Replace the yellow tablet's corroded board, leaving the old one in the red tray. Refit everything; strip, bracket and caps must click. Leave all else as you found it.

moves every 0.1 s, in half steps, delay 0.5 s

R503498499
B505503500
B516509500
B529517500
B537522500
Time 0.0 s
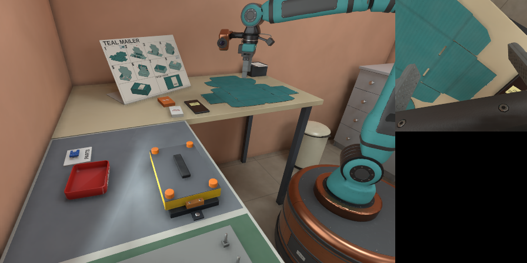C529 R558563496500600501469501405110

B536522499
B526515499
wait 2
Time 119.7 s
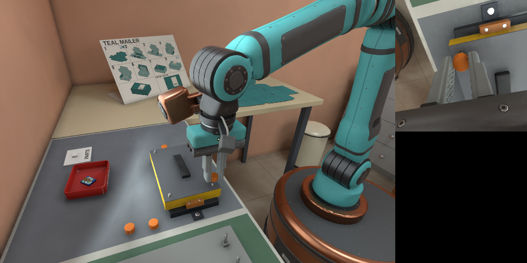C529 R515584345500600500407500464019

hold
R502498501500500500510
R502498501500500500509
hold
hold
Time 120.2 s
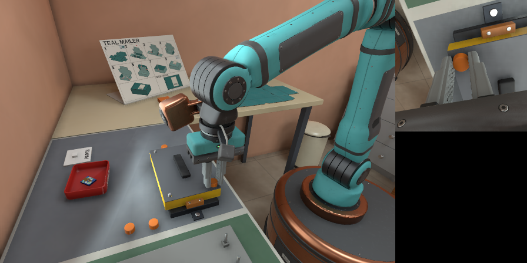C529 R515587345500600500407500464019

R502488501
R502476501
R502470501
hold
R503486503
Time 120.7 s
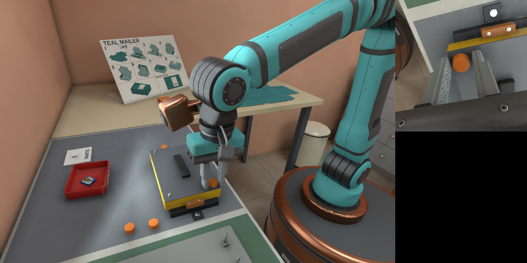C529 R515587345500600500407500464028

hold
R501496503500500500472
hold
R502498501
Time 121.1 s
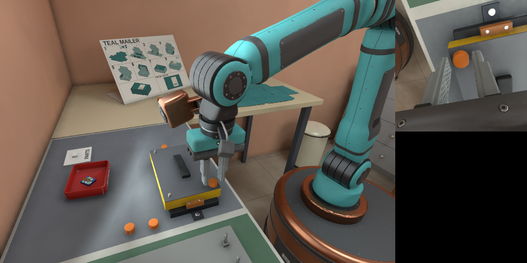C529 R515584345500600500407500464028

hold
hold
R502506501
R502516501
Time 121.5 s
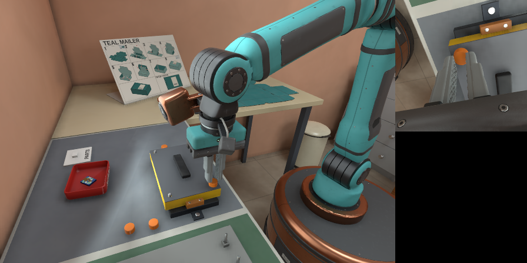C529 R515583345500600500407500464003

R502528501
R504530501
R504528501
hold
hold
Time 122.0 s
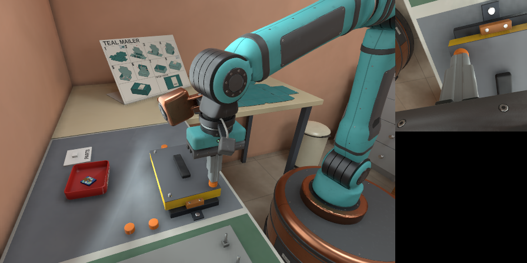C529 R515583345500600500407500464000

hold
R502496501
R498468499
R476440484
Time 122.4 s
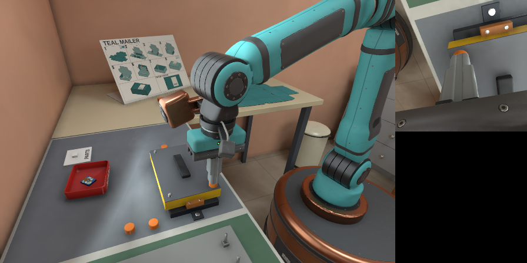C529 R515585345499600500407499464000

R449420468500500500535
R422426449
R401448436
R389468427
R387484427
R401516436
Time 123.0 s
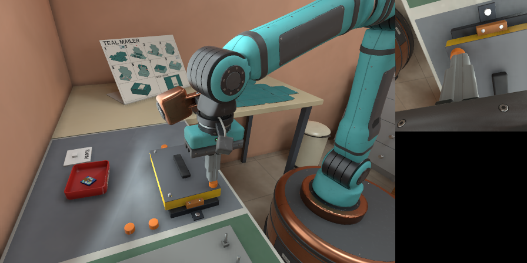C529 R513581343500600500407500464000

R420552448
R448584466
R469600479
R486596491
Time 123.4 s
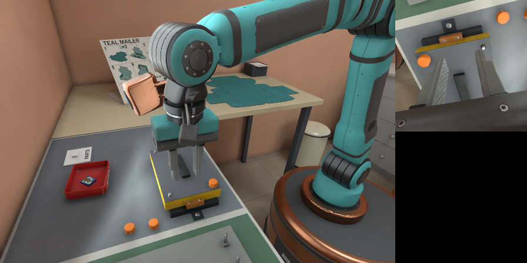C529 R498572334501600501407501464035

R497578497
R500550500
hold
hold
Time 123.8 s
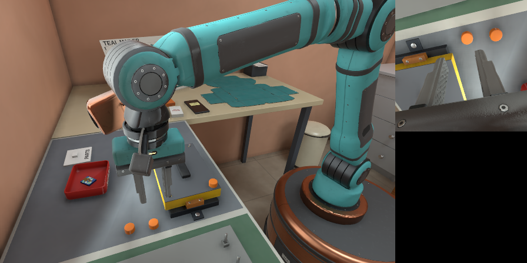C529 R485581325501600501407501464035

hold
hold
R502506501
R501514503
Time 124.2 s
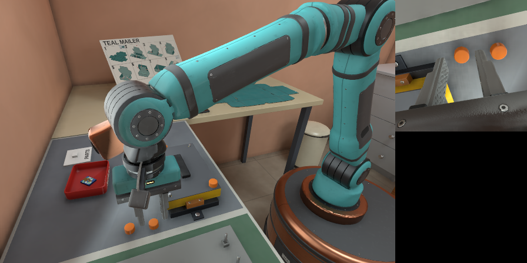C529 R484593324501600500407501464035

R501520503
R501518503
R502510501
R502504501
hold
R502498501499500502465
